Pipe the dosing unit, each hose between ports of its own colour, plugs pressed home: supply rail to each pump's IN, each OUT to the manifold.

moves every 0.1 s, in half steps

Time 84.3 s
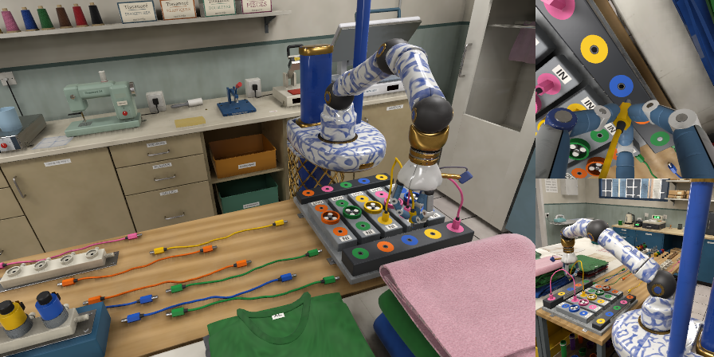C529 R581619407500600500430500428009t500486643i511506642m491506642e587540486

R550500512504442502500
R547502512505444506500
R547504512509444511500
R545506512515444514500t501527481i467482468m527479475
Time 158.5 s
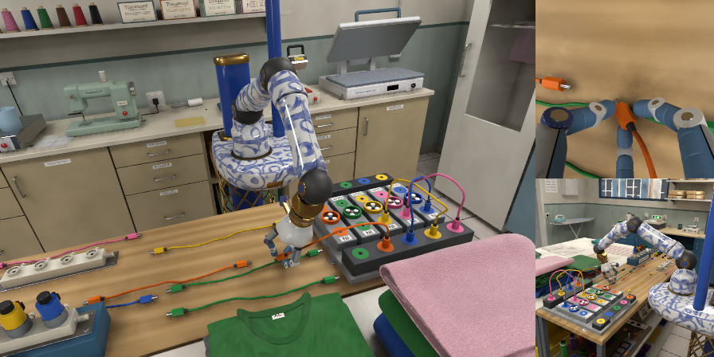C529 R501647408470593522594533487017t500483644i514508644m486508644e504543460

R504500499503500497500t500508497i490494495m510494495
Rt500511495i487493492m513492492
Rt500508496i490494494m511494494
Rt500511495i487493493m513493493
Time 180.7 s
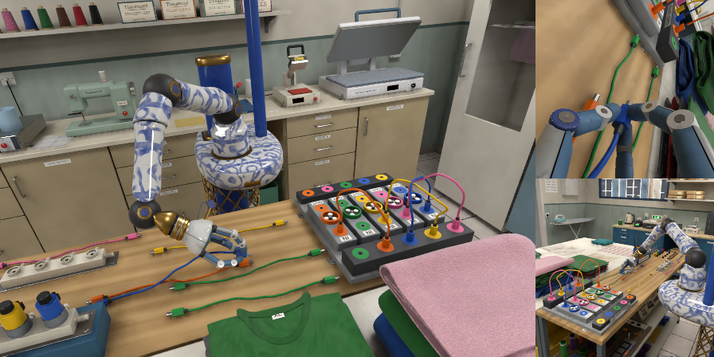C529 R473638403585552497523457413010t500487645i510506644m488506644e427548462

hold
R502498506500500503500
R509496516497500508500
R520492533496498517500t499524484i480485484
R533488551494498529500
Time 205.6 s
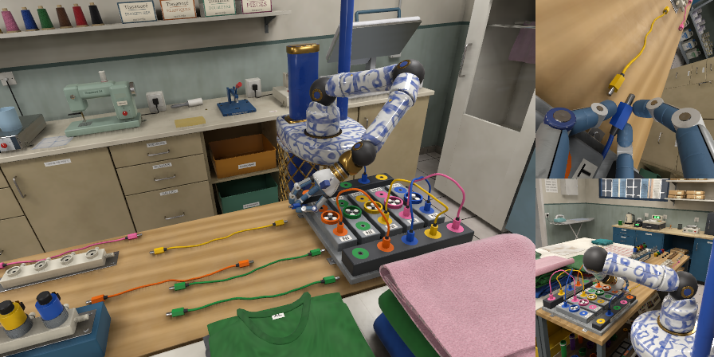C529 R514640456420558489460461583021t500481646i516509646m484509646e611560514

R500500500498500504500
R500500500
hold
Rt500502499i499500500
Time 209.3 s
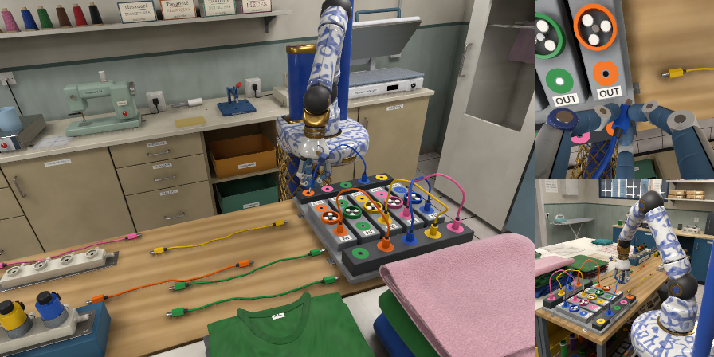C529 R528623460494599492406497535010t500486644i510507644m489507644e553511526

R591498514510474494500t500522487i476480477m522484484
R590496512510474494500t500521487i477480478m521485485
R587496512509470495500
R587496512506466495500
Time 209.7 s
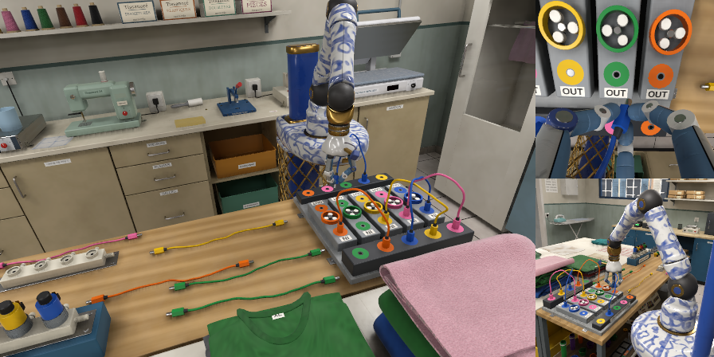C529 R546622463498600498401498515011t500486644i511506644m489507644e558510528

R582498509505456496500
R575500507505448496500
R572500504503442497500t501524485i475480475m522484483
R568500502502440499500t501527482i472478470m526482479
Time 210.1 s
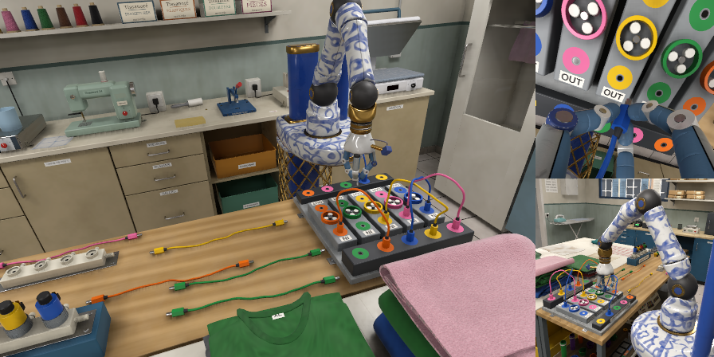C529 R563622464500600500402500479011t500486644i511506644m489507644e561510528

R566498503500440500500t501529479i469477465m529480475
R566500503499438498500t501531478i467476463m530479473
R563500506499438498500
R559500507502440499500m530479474
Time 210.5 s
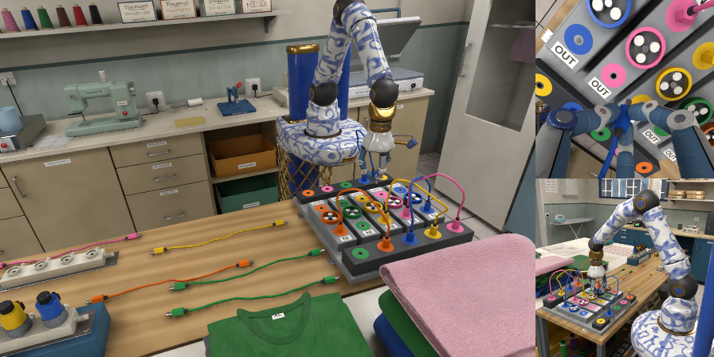C529 R577622465500600500421500439010t500486644i511506644m489507644e563510528

R556500510501442502500
R555500511504442505500
R553502512507448515500
R550504509512454526500t501529480i469477466m527481478
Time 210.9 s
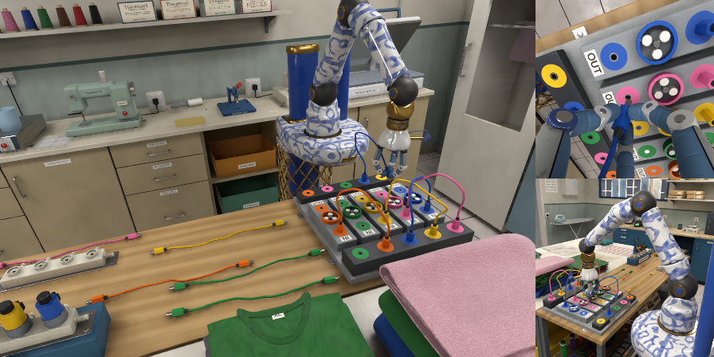C529 R588622467495600502451499413010t500486644i511506644m489507644e568512527

R550506509519460537500t501524485i474479474m521484485
R550508509521464540500t501523486i475479475m520485486
R546514508523468538500t501524485i475479474m520484485
R539518508520472533500m520484486
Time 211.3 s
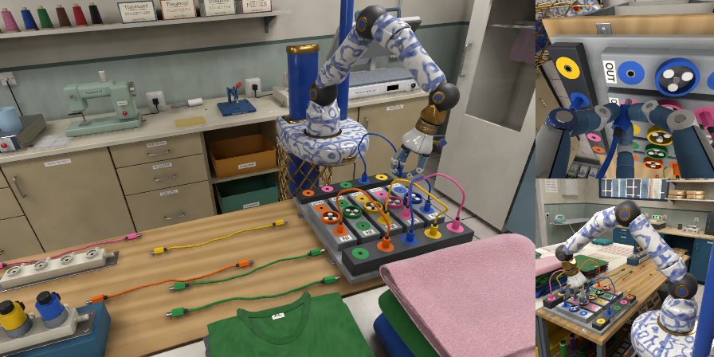C529 R597624469467594511477503403011t500486644i511506644m489507644e582521520

R524526506514482522500t501525483i473478471m522483483
R511532504508492512500t501525484i473478472m522484484
R503530500t501523486i476479475m518485487
R500522500500498500500t501523486
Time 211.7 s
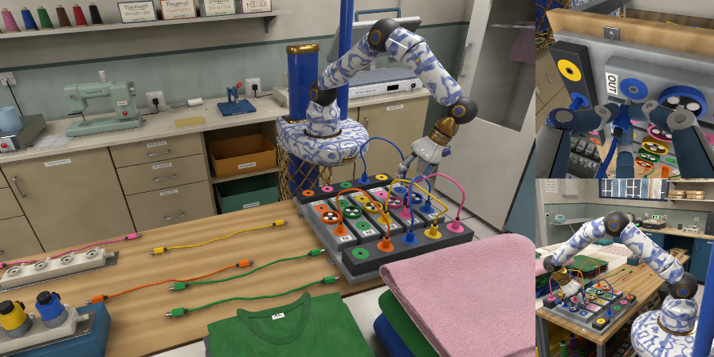C529 R600630470456588515484508402011t500486644i511506644m488507644e589529516

R500510500t501523486
hold
hold
hold
R498502501
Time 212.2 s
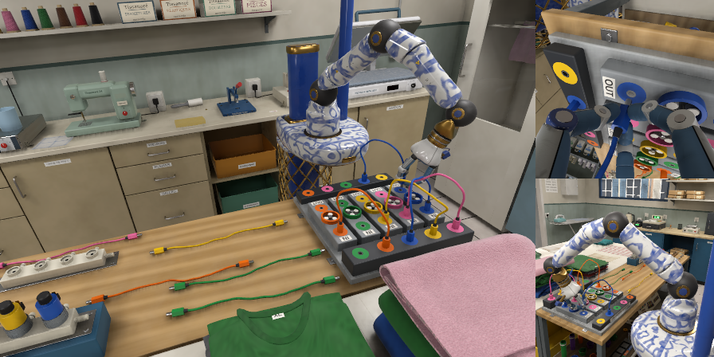C529 R601631470456589514485508401011t500486644i511506644m488507644e589530516

R497508500t501523486m518486488
R497512500
R497516500
R498514501
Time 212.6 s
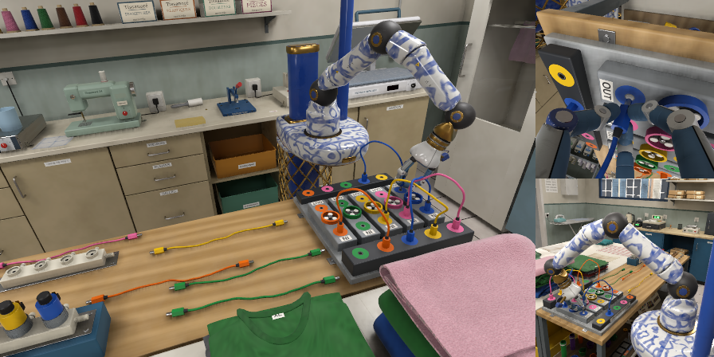C529 R600633470456589514485508401011t500486644i511506644m488507645e589531515

R498512501
R500510500
hold
Rt501526483i473477470m522484484
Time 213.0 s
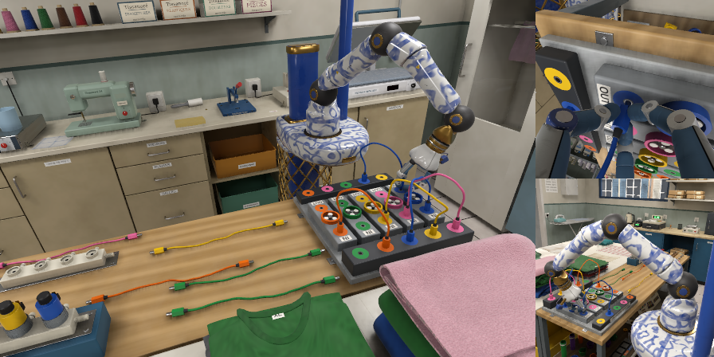C529 R600635470456589514485508401011t500486644i511506644m488507645e590531515

R500504500t501529480i470476465m525482480
Rt501532477i468475461m529480476
Rt501531477
Rt501531478
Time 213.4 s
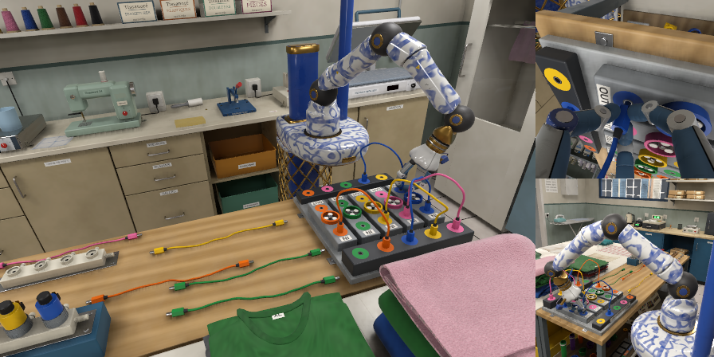C529 R600635470456589514485508401010t500486644i510506644m489507644e590532515

Rt501529479i468475460m528480477
R497506500
R497508500
R498514501
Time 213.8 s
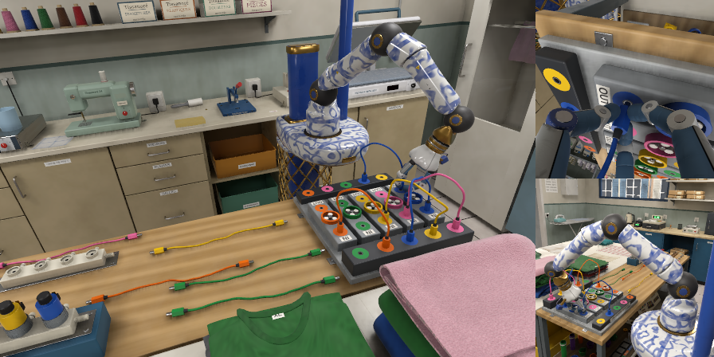C529 R600635470456589514485508401010t500486644i510506643m488507644e590532515

R500518500
R497518500499500498500
R497522500498500494500
R497524500495500488500t500529480i468481469m536480466
